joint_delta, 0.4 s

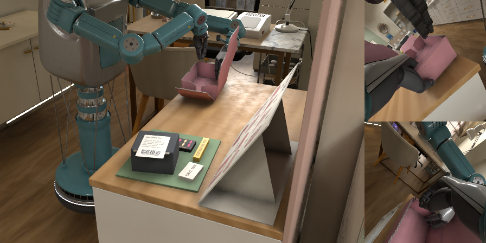R joints 73 0 -48 72 69 -85 -34, 524 78 932, 0 0 -100, 0 100 0, 0, tips 15 42 124, 22 52 125, 4 51 125. L joints 78 13 -54 35 96 -82 -84, 613 105 843, -1 -13 -99, 9 99 -13, 3, tips 24 -38 123, 22 -58 126, 4 -55 125. Torso joints 249. Base. Camera 1072 -1476 1486, -33 82 -47, 93 38 1

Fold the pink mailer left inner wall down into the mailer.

R519482463429543529429500t500503499i499497499m500499499 L502498498497498498500497t495498500i499506498m500502499 B500500500
